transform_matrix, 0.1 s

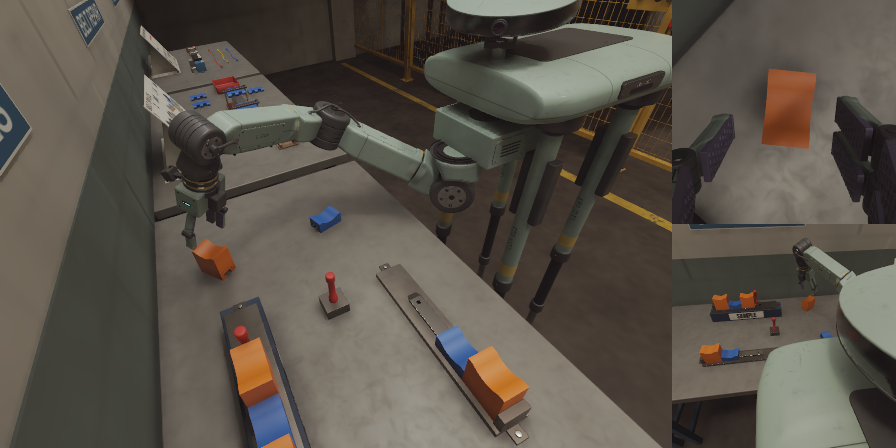R 846 -66 139, 24 -26 -93, -73 -69 0, 70. Base. Camera 766 583 598, -25 -73 -64, -91 40 -9
matrix: 0.642 -0.727 0.245 0.846 -0.678 -0.687 -0.262 -0.066 0.359 0.003 -0.933 0.139; gripper: 0.070
base: 0.000 0.000 0.000

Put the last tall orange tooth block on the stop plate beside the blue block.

matrix: 0.577 -0.784 0.229 0.855 -0.731 -0.621 -0.283 -0.082 0.364 -0.004 -0.931 0.129
